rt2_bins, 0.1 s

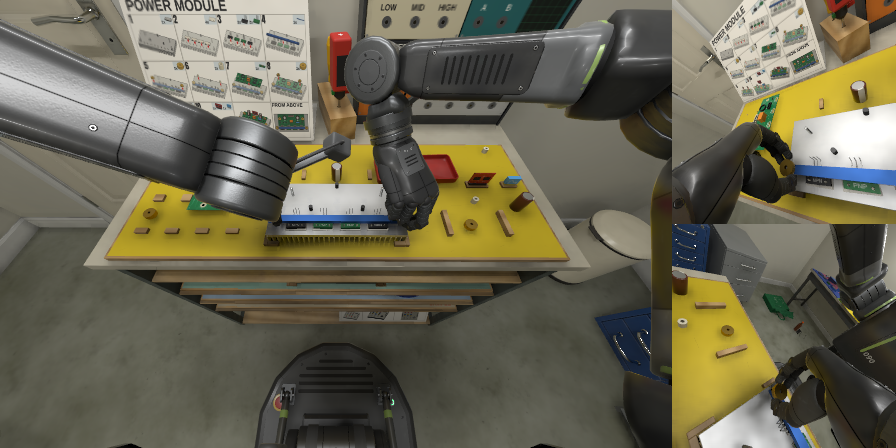R 417 -121 78, 0 -1 -100, -86 -52 0, 21, tips 15 29 124, 23 64 126, 7 65 125, -10 40 66, -21 39 59. L 417 117 77, 0 1 -100, -85 -52 0, 21, tips 15 -29 125, 24 -64 126, 6 -64 126, -10 -40 66, -21 -39 60. Base. Head 0 45. Camera 180 0 411, 54 0 -84, 0 -100 0

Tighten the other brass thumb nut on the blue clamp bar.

0 128 128 128 129 128 117 211 128 127 128 128 128 128 128 127 128 128 128 128 128 128 128 128 128 128 128 128 117 245 128 128 128 128 128 128 128 128 128 128 128 128 128 128 128 128 128 128 128 128
